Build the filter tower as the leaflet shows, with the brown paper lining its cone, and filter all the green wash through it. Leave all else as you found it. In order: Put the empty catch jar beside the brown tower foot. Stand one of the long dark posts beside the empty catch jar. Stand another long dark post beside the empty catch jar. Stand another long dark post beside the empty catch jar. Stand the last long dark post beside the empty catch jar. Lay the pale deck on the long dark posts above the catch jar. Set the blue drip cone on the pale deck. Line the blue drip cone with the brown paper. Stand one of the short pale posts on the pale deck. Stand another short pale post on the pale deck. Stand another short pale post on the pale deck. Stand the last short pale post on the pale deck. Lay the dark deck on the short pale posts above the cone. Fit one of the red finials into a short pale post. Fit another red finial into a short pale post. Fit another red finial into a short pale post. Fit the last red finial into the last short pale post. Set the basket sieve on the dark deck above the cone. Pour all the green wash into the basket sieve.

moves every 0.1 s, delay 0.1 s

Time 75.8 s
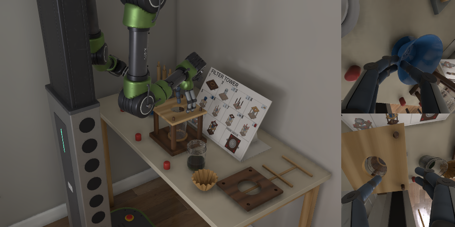C531 R519737656500600499552499414072t500455645i512544647m488544647e472685576 L464775745538592489588460474001t500511646i512494647m488493647e420686684

R541514435t500479500i500521500m500520500 L501481499t500479489i500515492m500515493
R539515434499503500500t500478501i500525500m500524500 L504469498t500481490
R536516432499503500500t500485500 L510460496m500515493
R531517430498503500500t500491499i500509499 L522453492500500499500
R526518428498502499500t500496499 L534449489500499498500
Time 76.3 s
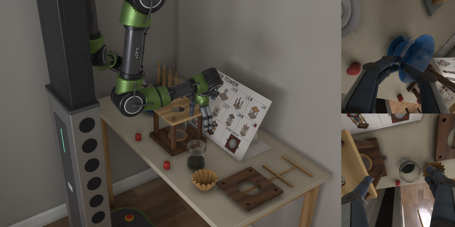C531 R536743629500600500547500412124t500430646i512571647m488571647e465684581 L466766745538592489588460474000t500508645i512494646m488494646e419686677

R518519426498501498500 L545449485500499497500
R512521425498501498500 L551450483499499497500
R505524426498500497500 L554451482499499496500
R500528429498499498500 L556453481499499496500
R494534439498498498500 L557454479499498495500
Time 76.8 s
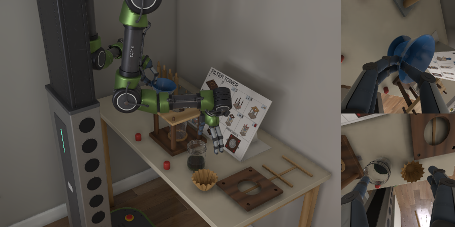C531 R542750601502600499546498411126t500427645i512572647m488572647e463684588 L484748740540591489588459475000t500508645i512494646m488494646e417686671

R489541451499496499500 L557456477
R486547470500496501500 L555457473499498495500
R486549486501495502500 L553458469499499495500
R489543496501496503500 L549461461499499495500
R493534499 L544465452498500495500
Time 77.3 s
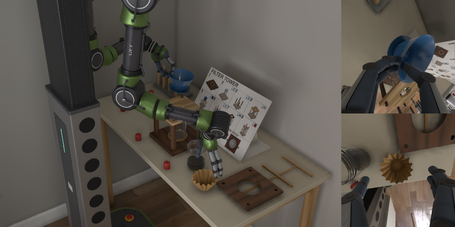C531 R539764587502600499549498413126t500427645i512572647m488572647e465684590 L503733732544589489586455478000t500508645i512494646m488494646e415685671

R497521499 L534469443
L524472437499499496500
L510475432499499496500
L496479430499498495500
L481485431499498495500
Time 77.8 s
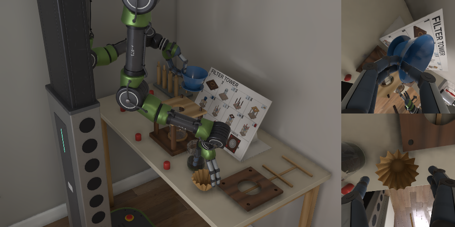C531 R537773586500600499551500414126t500427645i512572647m488572647e468685590 L517722711547587488585451479000t500508645i512494646m488494646e407685668

L469492434499497494500
L459500439498497494500
L454507444498498494500
L455515453498498494500
L461521463
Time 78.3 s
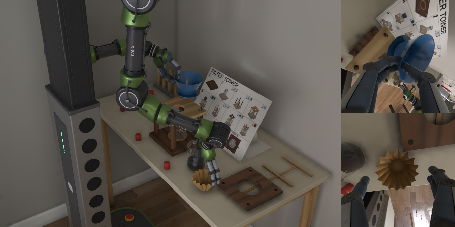C531 R537773586500600499551499414126t500427645i512572647m488572647e468685590 L506719686553584489582446482000t500508645i512494646m488494646e382677663

L472524477
L483524487
L492517495
L497510498500500499500
hold
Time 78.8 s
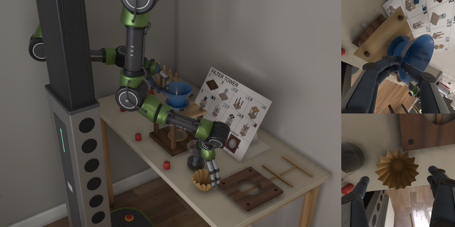C531 R537773586500600499551499414126t500427645i512572647m488572647e468685590 L496727677556582489580443484000t500508645i512494646m488494646e369670666

hold
hold
hold
L501506500499500499500
L502512500498500499500
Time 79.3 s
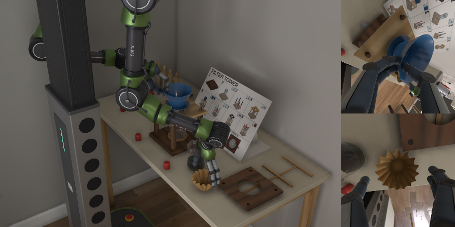C531 R537773586500600499551499414126t500427645i512572647m488572647e468685590 L495728676557582489580442484000t500508645i512494646m488494646e369670666

L502516500
L502516500t500486493i500511495m500511495
L501512500499500500500t500495498i500504499m500504499
L500508500t500501500i500499500m500499500
Lt500502500i500498500m500498500
